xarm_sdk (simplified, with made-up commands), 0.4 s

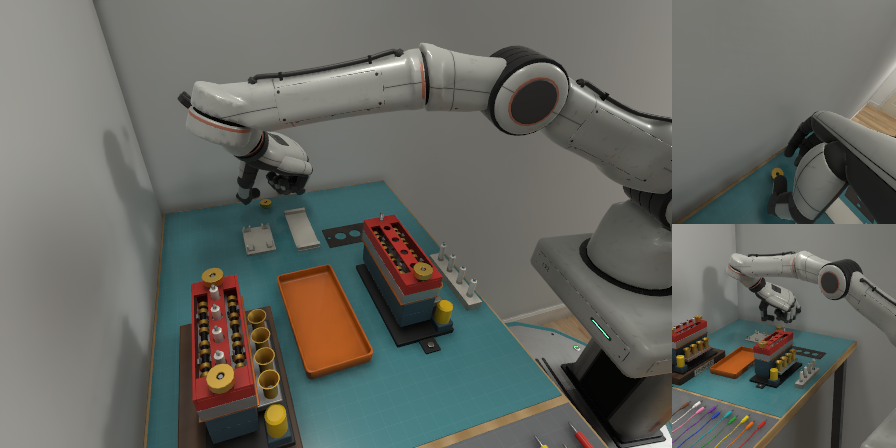R 750 -250 38, 20 -27 -94, -78 -63 1, 21, tips 24 37 155, 24 97 156, 9 62 106, -14 57 94, -30 55 85. Base. Camera 713 451 462, -13 -80 -59, -99 15 1
arm.set_servo_cartesian([749.5, -250.1, 38.0, 179.5, -19.5, -51.0])
arm.set_gripper_position(130)
arm.move_thumb(24.1, 37.3, 154.9)
arm.move_index(24.1, 96.8, 156.4)
arm.move_middle(9.1, 62.0, 105.7)
arm.move_ring(-14.1, 57.5, 94.1)
arm.move_little(-30.3, 55.2, 84.8)
base.move(0.0, 0.0, 0.0)

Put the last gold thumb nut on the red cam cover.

arm.set_servo_cartesian([752.7, -253.5, 29.9, 180.1, -20.2, -51.2])
arm.move_thumb(24.2, 37.6, 154.9)
arm.move_index(24.1, 96.0, 157.0)
arm.move_middle(9.1, 62.0, 105.8)
arm.move_little(-30.1, 55.5, 84.0)
base.move(0.1, 0.1, 0.0)
